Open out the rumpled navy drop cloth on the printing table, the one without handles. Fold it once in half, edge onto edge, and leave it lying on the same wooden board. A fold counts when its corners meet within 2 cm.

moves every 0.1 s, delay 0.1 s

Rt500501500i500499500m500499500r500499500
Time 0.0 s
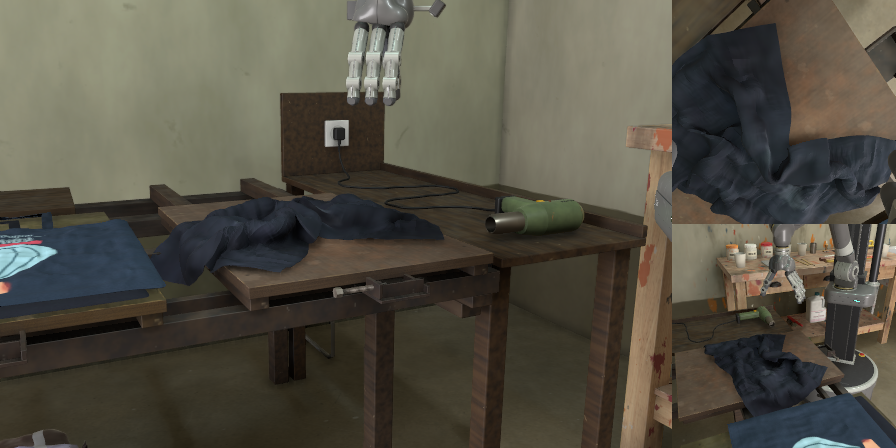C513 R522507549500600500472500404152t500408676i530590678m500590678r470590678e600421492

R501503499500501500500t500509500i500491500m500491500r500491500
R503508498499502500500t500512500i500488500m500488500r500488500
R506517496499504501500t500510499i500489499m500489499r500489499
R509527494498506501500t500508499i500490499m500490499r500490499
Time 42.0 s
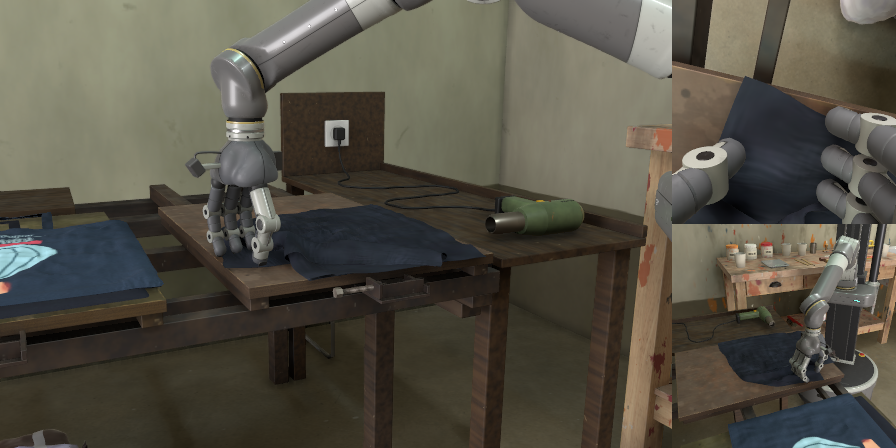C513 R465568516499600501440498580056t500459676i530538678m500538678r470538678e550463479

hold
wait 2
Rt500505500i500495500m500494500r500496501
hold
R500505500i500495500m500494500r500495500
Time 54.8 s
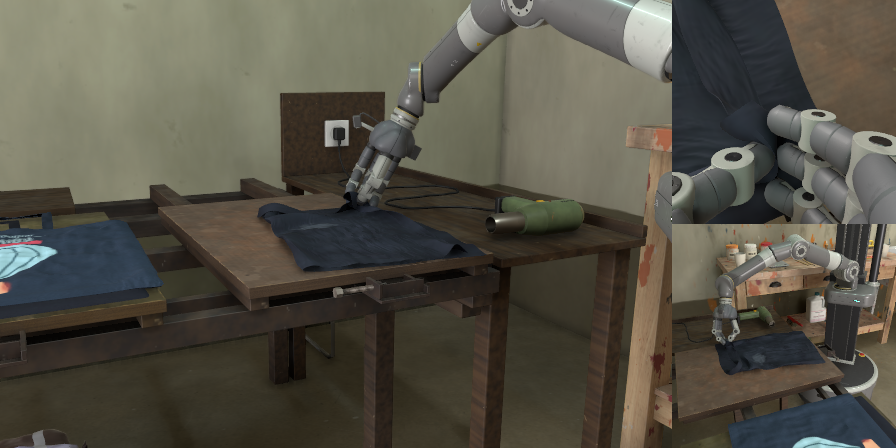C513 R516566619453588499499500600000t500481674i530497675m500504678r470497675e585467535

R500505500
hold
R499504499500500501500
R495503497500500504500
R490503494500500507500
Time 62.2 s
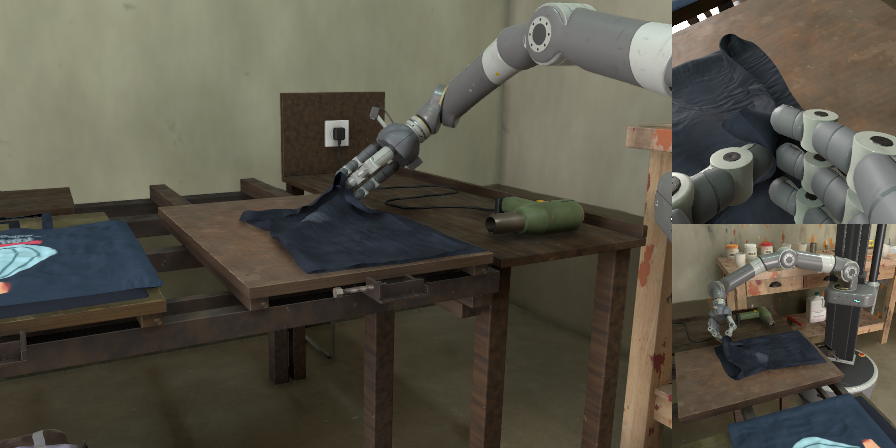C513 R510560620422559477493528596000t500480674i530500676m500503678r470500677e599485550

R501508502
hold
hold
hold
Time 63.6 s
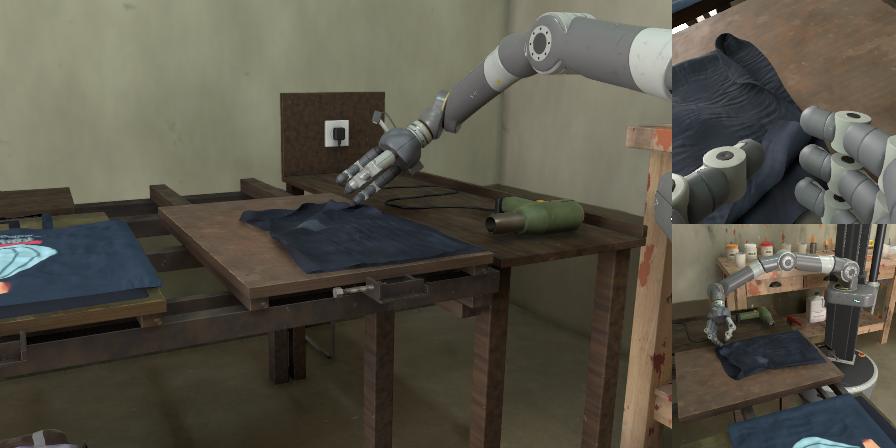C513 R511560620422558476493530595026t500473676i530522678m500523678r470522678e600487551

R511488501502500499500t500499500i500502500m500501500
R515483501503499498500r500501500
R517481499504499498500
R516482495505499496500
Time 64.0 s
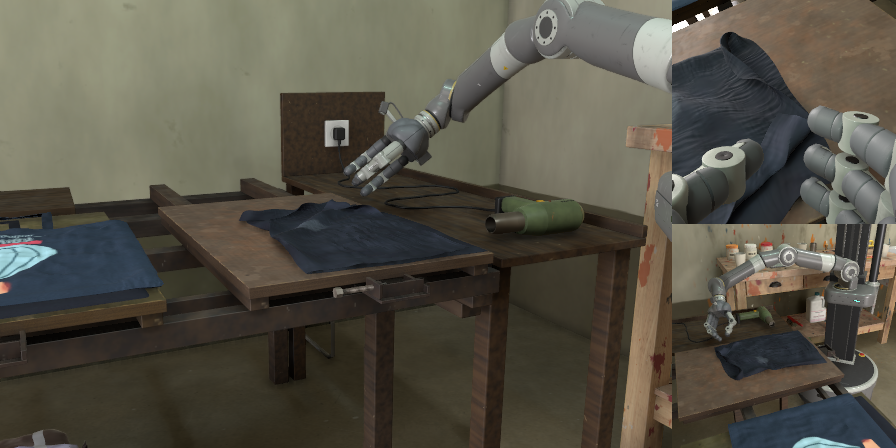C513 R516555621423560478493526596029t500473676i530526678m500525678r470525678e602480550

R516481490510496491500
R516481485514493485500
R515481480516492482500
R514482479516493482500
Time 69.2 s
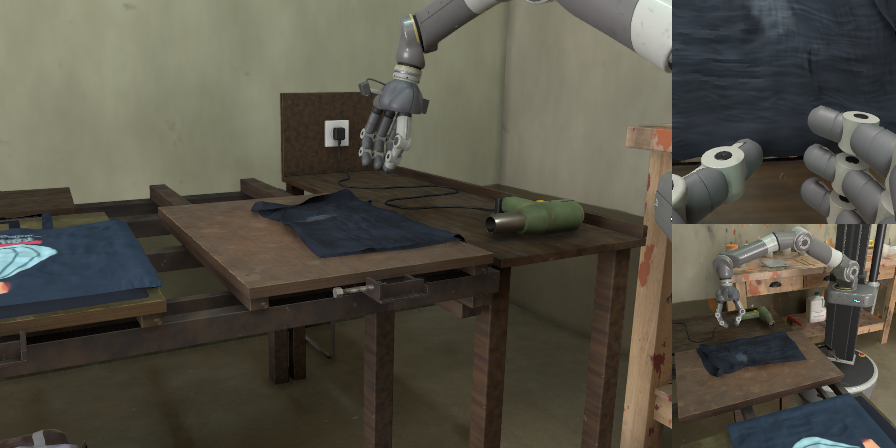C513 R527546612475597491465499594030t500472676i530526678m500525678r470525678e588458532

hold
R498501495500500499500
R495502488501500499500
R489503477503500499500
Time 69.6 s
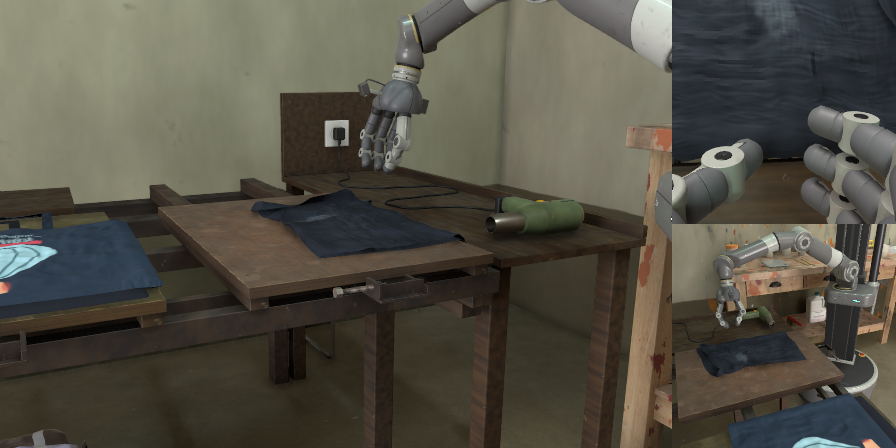C513 R526546609476597491465500594030t500472676i530526678m500525678r470525678e587456530

R484504468505499498500
R481505460506499497500
R479506456506499497500
R479506456506499497500
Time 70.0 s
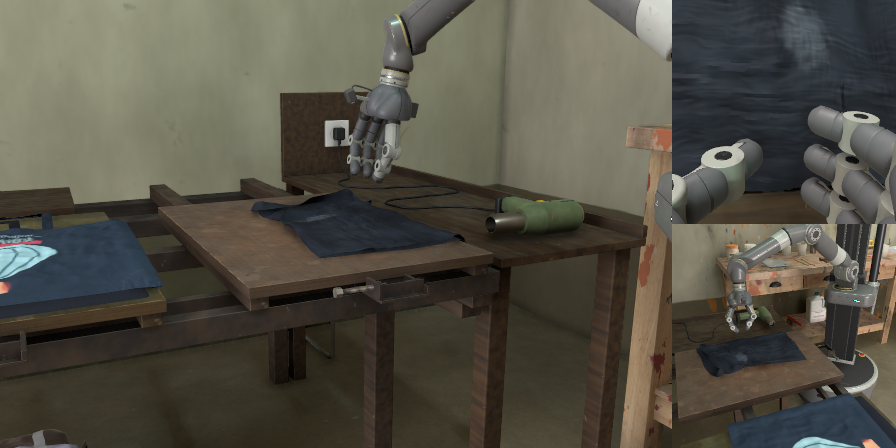C513 R518549593480598499463493593030t500472676i530526678m500525678r470525678e582445516

R479507456506499497500
R479507455506499497500
R479506455505499497500
R478507455505499497500
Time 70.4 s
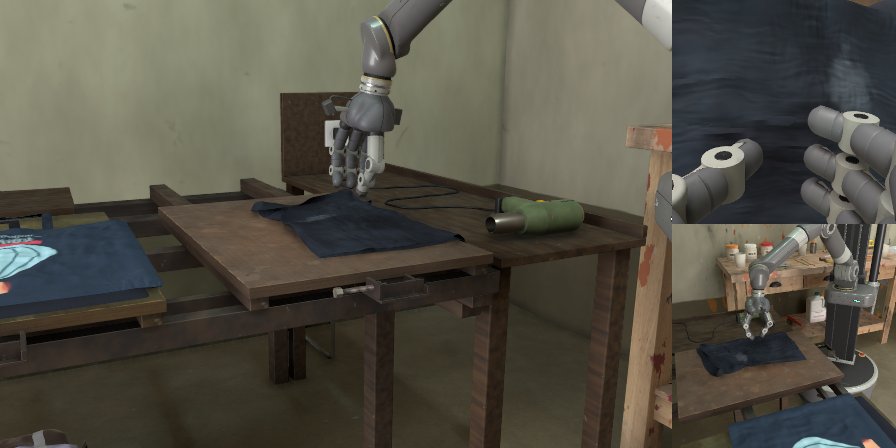C513 R510552576483598507462487592030t500472676i530526678m500525678r470525678e579440505

R479507456506499497500
R478506455506498497500
R479506456506499497500
R481508461505499497500
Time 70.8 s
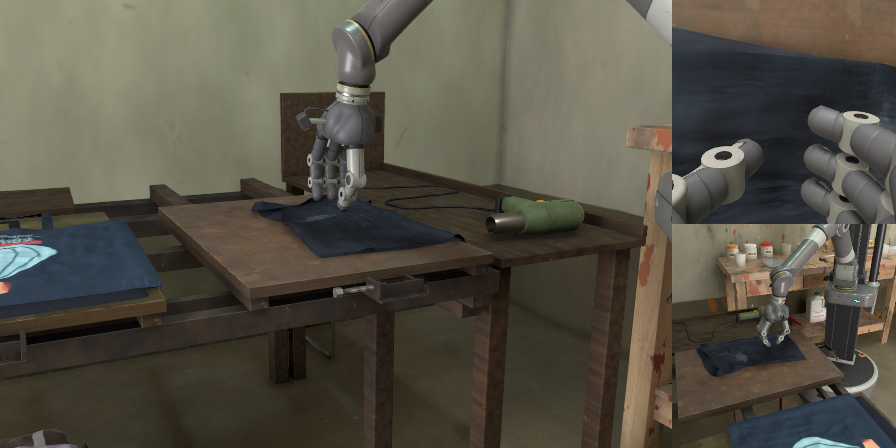C513 R500555554487598516460480589030t500472676i530526678m500525678r470525678e572437486

R485509467505499497500
R490511478
R494512487501500499500
R497514495
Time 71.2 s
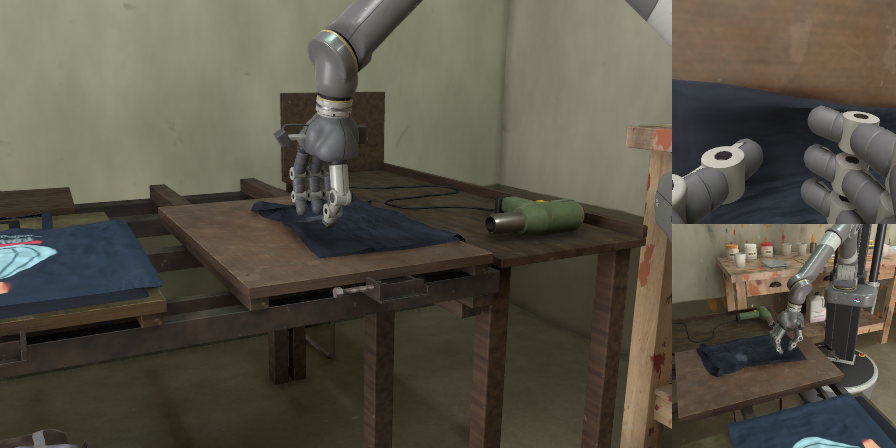C513 R495559544490597521458477588030t500472676i530526678m500525678r470525678e569438479

R499515498
R500514499
R500511500
R500507500
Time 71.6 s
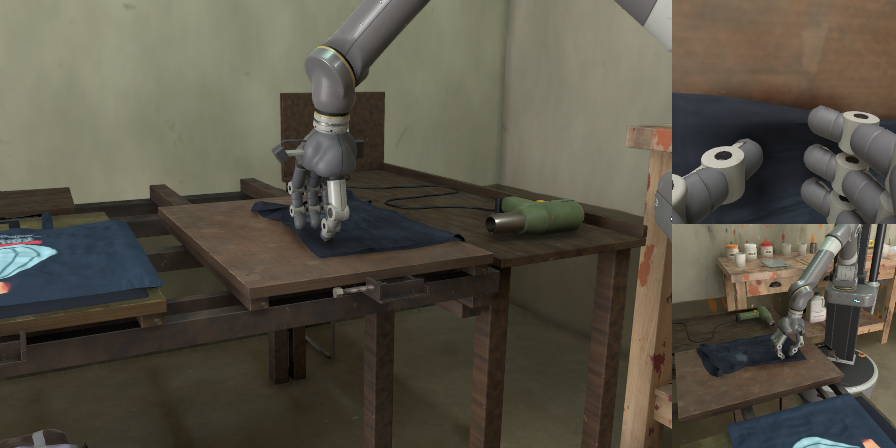C513 R495565543490597521458477588030t500472676i530526678m500525678r470525678e566441478

hold
hold
hold
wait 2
R501501500501499501500
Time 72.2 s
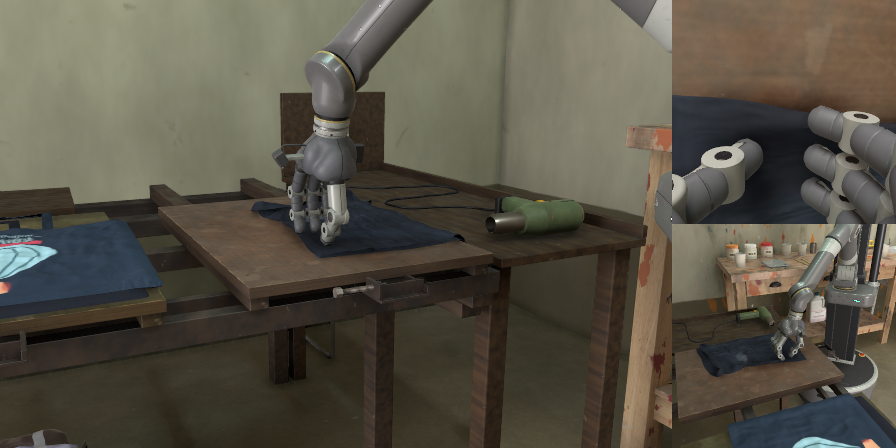C513 R495566543490597521458477588030t500472676i530526678m500525678r470525678e565442479

R500502499
R498503495
R496503492501500500500
R493502485
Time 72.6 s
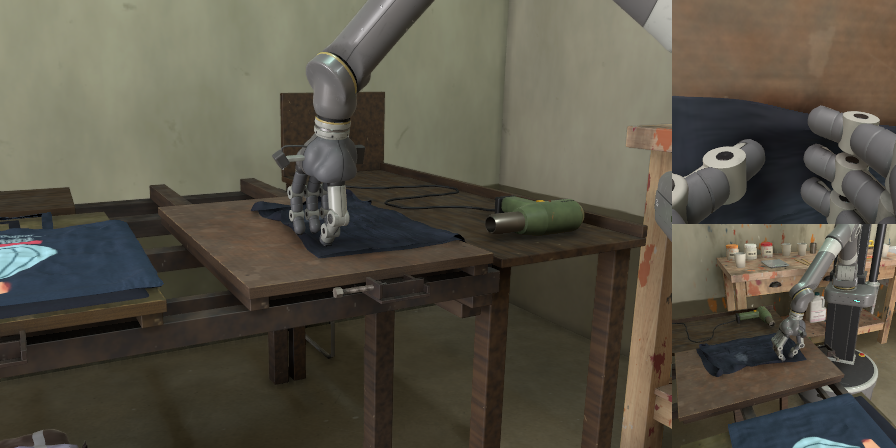C513 R494567541489597522458475587027t500474675i530526678m500525678r470525678e565441477

R491502480
R491502479t500497501
R491503479t500496501
R491503479
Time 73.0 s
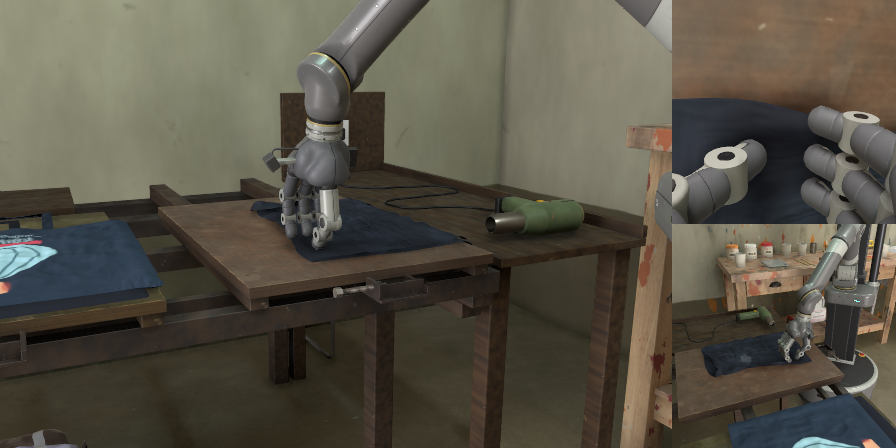C513 R491567534489597522458475587027t500475675i530526678m500525678r470525678e564441474

R490503478t500495501
R490503478t500494501
R491503478t500493502
R491503478t500492502
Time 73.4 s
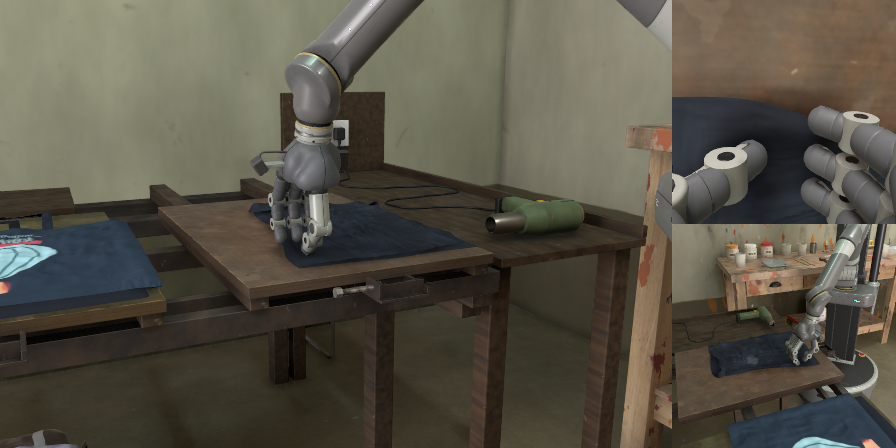C513 R487567525489597523458475587027t500475675i530526678m500525678r470525678e563442469

R491503479
R492503482t500492502
R494503486t500492502
R497504491
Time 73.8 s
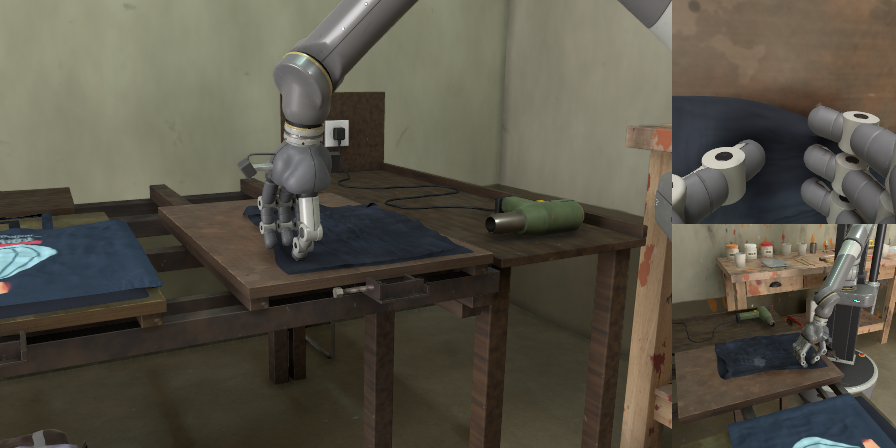C513 R483567517489597523458475587028t500474675i530526678m500525678r470525678e562443464

Rt500492503
hold
hold
R500496499499501500500
R501489500498502499500
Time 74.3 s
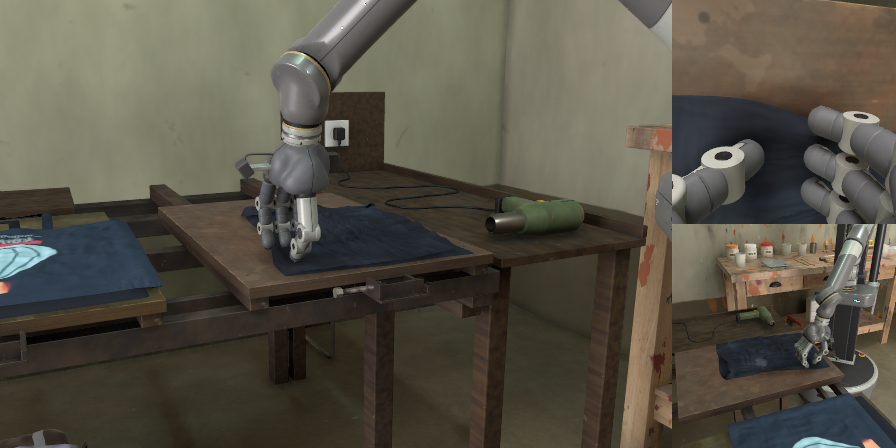C513 R483566516489597522458475587029t500472676i530526678m500525678r470525678e562443463

R502479508497505499500
R504471519496508499500t500503499
R508477535497511499500t500505498
R510488547497513499500t500505498
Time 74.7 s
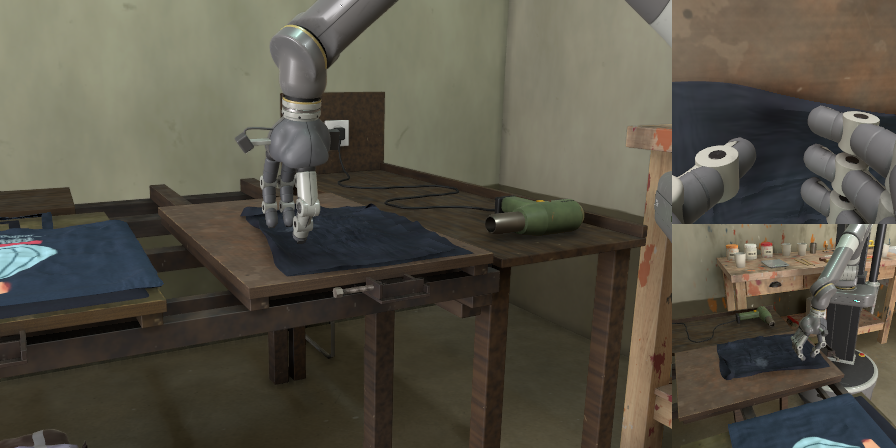C513 R484557522492598518466480592034t500468677i530526678m500525678r470525678e564440466

R511494552497513499500
R511494553498513499500t500502500
R512495552498514500500
R513497551498514500500t500501500
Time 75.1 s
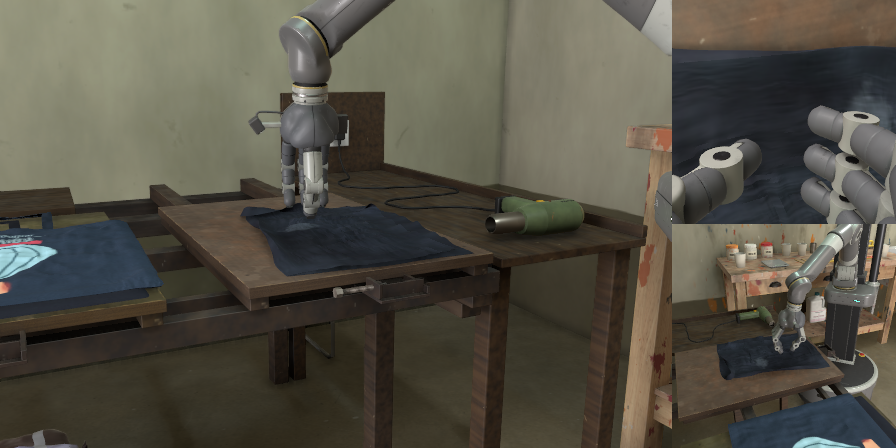C513 R489553544497599516485484598030t500471676i530526678m500525678r470525678e563444477

R513499552498514500500
R513501551498514500500
R515504551498515500500
R516505551498515501500
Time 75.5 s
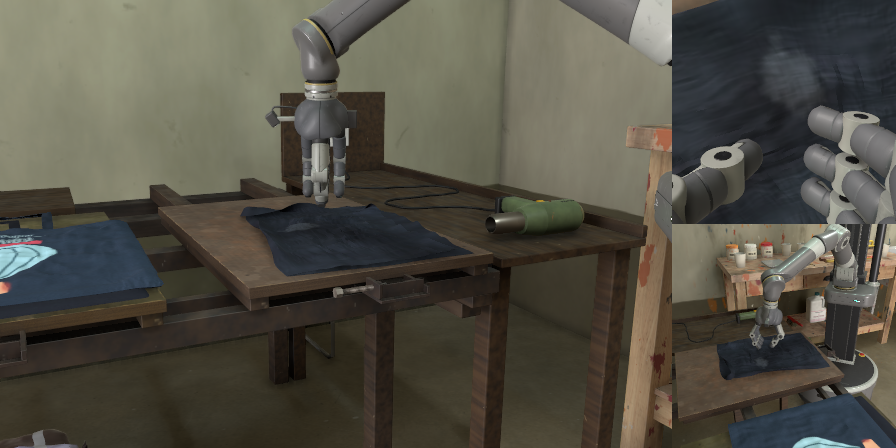C513 R496554570501599512510488599030t500472676i530526678m500525678r470525678e560454494

R517507550498515501500
R517508550498515501500
R516509548498514501500
R515509545499513501500
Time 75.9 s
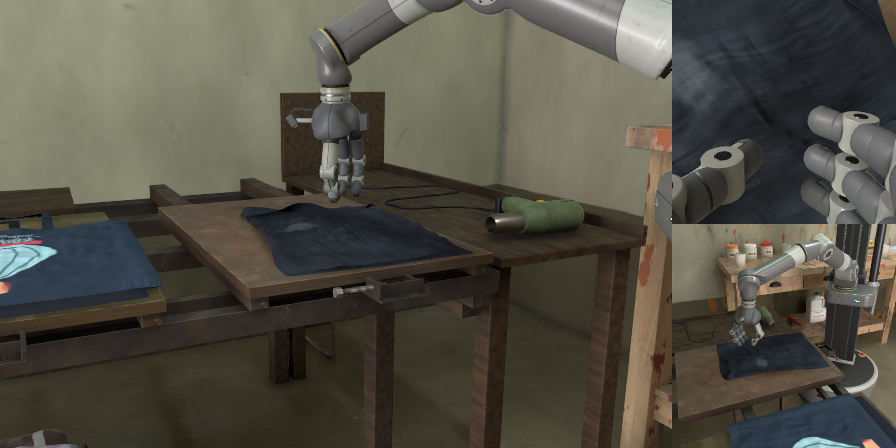C513 R503557590503600508530491595030t500472676i530526678m500525678r470525678e561463507

R512510535499511501500
R508511524499508501500
R504514513500504500500
R502516505
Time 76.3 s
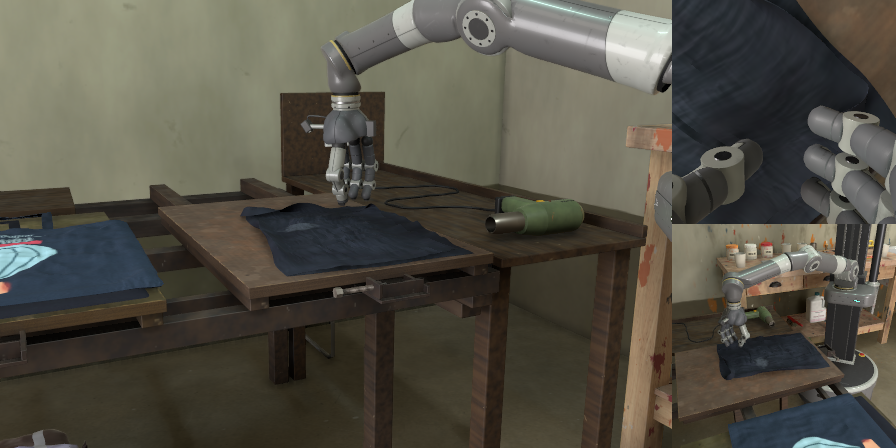C513 R508562604503600505544494589030t500472676i530526678m500525678r470525678e564479521

R500515501
R500512500
R500507500
hold
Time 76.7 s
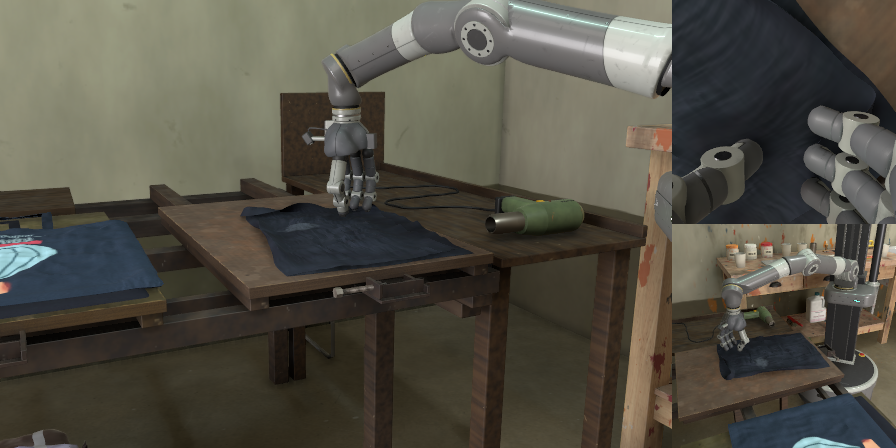C513 R508568604503600506544493589030t500472676i530526678m500525678r470525678e563480522

hold
hold
Rt500496500i500504500m500504500r500504500
R500501500t500488500i500512500m500513500r500513500
R500502501500500501500t500480500i500520500m500520500r500520500
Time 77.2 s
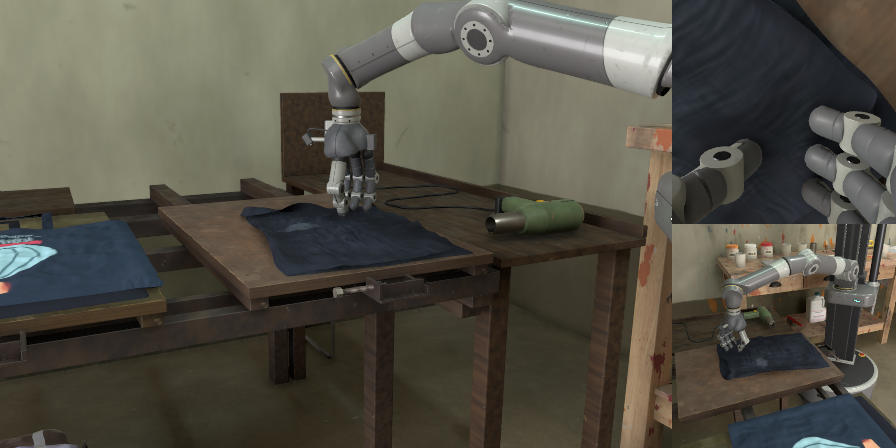C513 R508568604503600506544493589038t500468676i530530678m500530678r470530678e563481522

R500502501499500501500t500473499i500523500m500522500r500522500
R500503501t500464499i500527500m500526500r500526500
R499503502t500464497i500523500m500523500r500523500
Rt500468496r500515499
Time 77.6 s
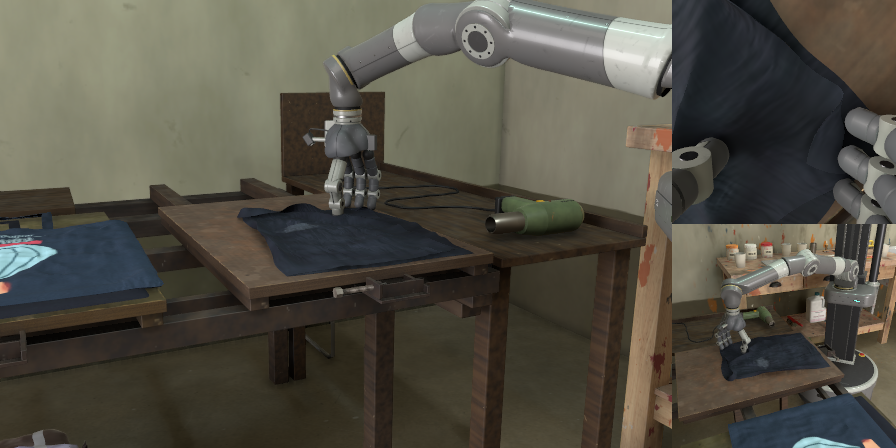C513 R508568605502600505544495590092t500441676i530557679m500556679r470556679e564481523

R500502501500500500500t500477495m500507499
R500501502t500486497
R499501502500500500500t500494499
R499501502t500500501
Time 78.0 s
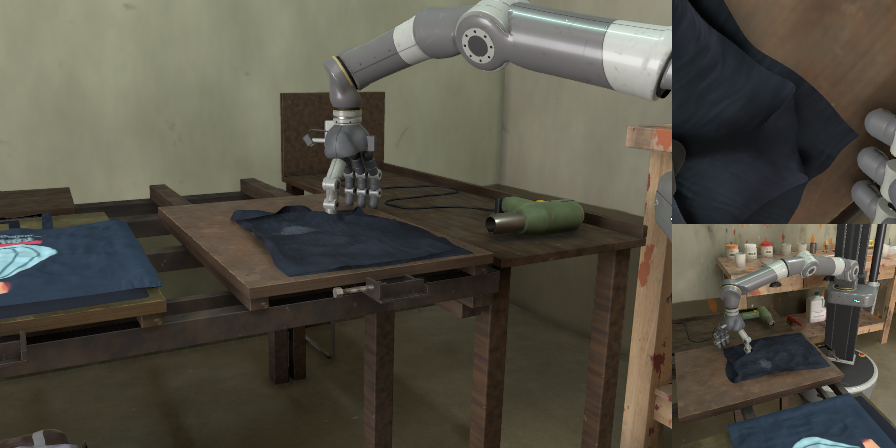C513 R508568606502600504544495590128t500415672i530567678m500567678r470566678e564483524

R500501502t500505502
R500502502500500500500t500508503
R500502502t500511503
R500502502t500512503
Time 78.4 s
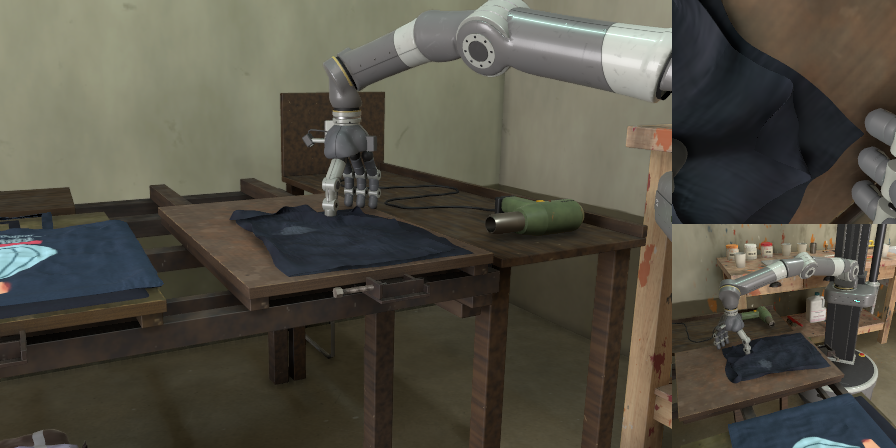C513 R507569606502600504544496590126t500417673i530567678m500567678r470567678e565485525

R500503503t500513503
Rt500513502
R501504503t500512502
R501504504t500511502
